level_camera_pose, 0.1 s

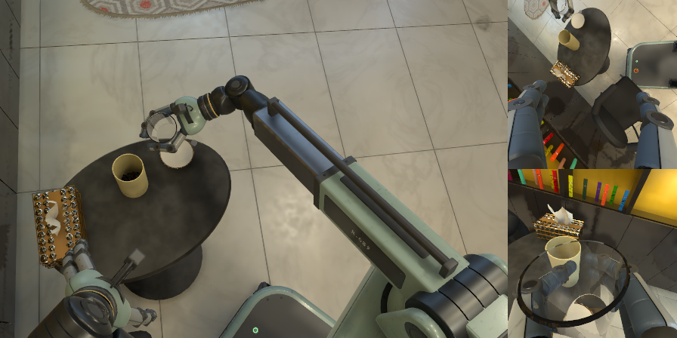R -131 1007 470, -87 41 -27, -38 -22 90, 14, tips 0 -32 144, 12 -2 144, -12 0 145. L -125 728 89, -2 94 33, 76 23 -61, 126, tips 0 75 145, 12 -74 147, -12 -74 147. Camera 1880, 11 93 36, 99 -12 0
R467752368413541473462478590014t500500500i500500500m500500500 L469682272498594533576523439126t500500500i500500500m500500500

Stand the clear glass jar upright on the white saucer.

R470756370408530474471492595000t500515497i500487494m500485493
